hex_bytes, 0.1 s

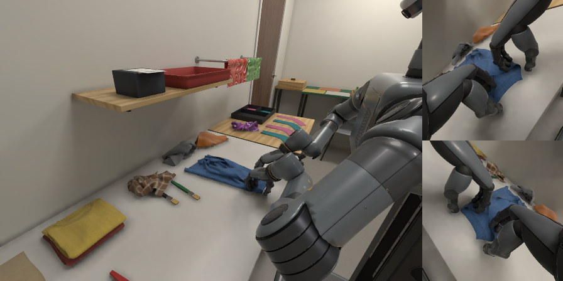R 263 517 702, -5 100 -8, -98 -4 17, 39, tips 16 19 123, 26 74 124, 6 74 124, -15 75 121. L 215 518 620, 5 100 8, 59 4 -81, 39, tips 17 -19 124, 26 -74 125, 6 -74 124, -15 -75 121. Base. Camera 1317, 1 43 90, 100 -2 0

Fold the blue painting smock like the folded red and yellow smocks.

8008008008008008009AE7FF8208008027E68008007E27FE7FB7E88018008008008008008009A47FF7DF8007FB8278008008178007FF821800800800800
